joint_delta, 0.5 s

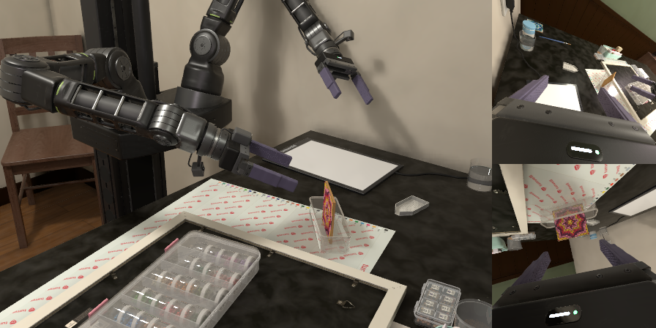R joints 70 62 73 104 139 -16 134, 670 -186 148, 69 61 -39, -67 75 0, 110. L joints 17 6 -4 126 85 29 67, 577 234 203, 75 -43 -50, -33 -90 28, 110. Torso joints 476. Camera 1194 -916 567, -60 69 -41, 75 66 0

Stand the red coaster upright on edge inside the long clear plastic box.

R510494515504506488500500 L500500500500500499500500
